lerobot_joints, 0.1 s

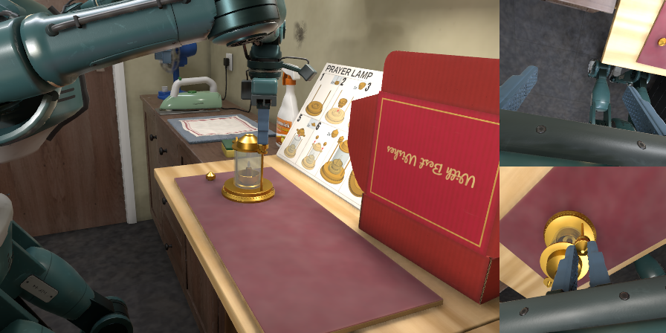R joints 106 19 -104 85 -74 84 -93, 488 -54 149, 0 -1 -100, -41 -91 1, 14. L joints 115 70 -84 113 -69 113 -132, 357 323 280, 0 0 -100, 0 -100 0, 110. Torso joints 351. Base. Camera 169 -777 363, 35 87 -33, 93 -37 2
{"right_j1.pos": 106.4, "right_j2.pos": 18.8, "right_j3.pos": -104.0, "right_j4.pos": 85.1, "right_j5.pos": -73.5, "right_j6.pos": 83.5, "right_j7.pos": -92.7, "right_grip.pos": 13, "left_j1.pos": 115.5, "left_j2.pos": 69.9, "left_j3.pos": -84.2, "left_j4.pos": 113.1, "left_j5.pos": -69.0, "left_j6.pos": 113.2, "left_j7.pos": -131.8, "left_grip.pos": 100, "t1.pos": 351.4, "forward.pos": 0.0, "left.pos": 0.0, "turn_left.pos": 0.0}

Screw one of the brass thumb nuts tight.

{"right_j1.pos": 107.2, "right_j2.pos": 18.5, "right_j3.pos": -106.5, "right_j4.pos": 85.3, "right_j5.pos": -72.4, "right_j6.pos": 81.2, "right_j7.pos": -64.1, "right_grip.pos": 10, "left_j1.pos": 115.4, "left_j2.pos": 69.8, "left_j3.pos": -84.3, "left_j4.pos": 112.9, "left_j5.pos": -69.1, "left_j6.pos": 113.2, "left_j7.pos": -131.9, "left_grip.pos": 100, "t1.pos": 351.5, "forward.pos": -0.1, "left.pos": 0.0, "turn_left.pos": 0.0}
